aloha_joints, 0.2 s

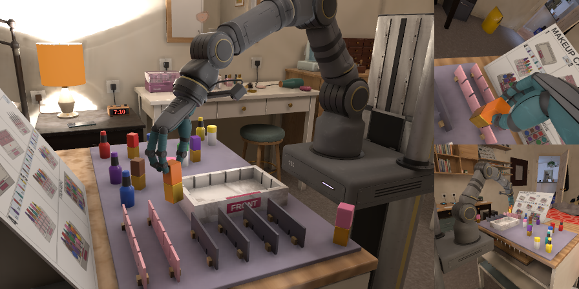R joints -6 28 11 86 -1 30 -7, 588 167 151, 0 0 -100, 93 38 0, 21, tips 13 26 105, 19 59 107, 3 60 108. Torso joints 471. Base. Camera 744 720 377, -38 -87 -32, -92 39 2
[-0.110, 0.486, 0.194, 1.493, -0.017, 0.526, -0.122, 0.26, 0.013, 0.026, 0.105, 0.019, 0.059, 0.107, 0.003, 0.060, 0.108, 0.471, 0.000, 0.000, 0.000]

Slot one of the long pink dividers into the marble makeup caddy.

[-0.053, 0.514, 0.216, 1.551, 0.009, 0.450, -0.187, 0.08, 0.013, 0.032, 0.104, 0.019, 0.056, 0.107, 0.004, 0.056, 0.107, 0.471, 0.000, 0.000, 0.000]
